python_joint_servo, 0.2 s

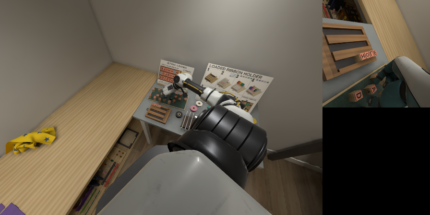R joints -4 55 87 84 -58 -70, 402 -476 74, 16 -12 -98, 58 81 -1, 14, tips 15 27 125, 15 67 126, 7 44 73, -10 40 66, -21 39 59. Torso joints 446. Base. Head -44 55. Camera 41 -57 737, 41 -39 -82, -70 -71 0
arm.servo_j([-0.064, 0.954, 1.524, 1.457, -1.008, -1.222])
arm.gripper.move(0.014)
arm.move_thumb(0.015, 0.027, 0.125)
arm.move_index(0.015, 0.067, 0.126)
arm.move_middle(0.007, 0.044, 0.073)
arm.move_ring(-0.010, 0.040, 0.066)
arm.move_little(-0.021, 0.039, 0.059)
torso.move(0.446)
base.move(0.000, 0.000, 0.000)
head.move(-0.775, 0.966)

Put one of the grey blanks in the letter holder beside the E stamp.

arm.servo_j([-0.133, 0.968, 1.536, 1.280, -0.816, -0.780])
arm.gripper.move(0.013)
arm.move_index(0.015, 0.066, 0.125)
arm.move_middle(0.007, 0.043, 0.073)
arm.move_ring(-0.010, 0.041, 0.065)
head.move(-0.772, 0.965)
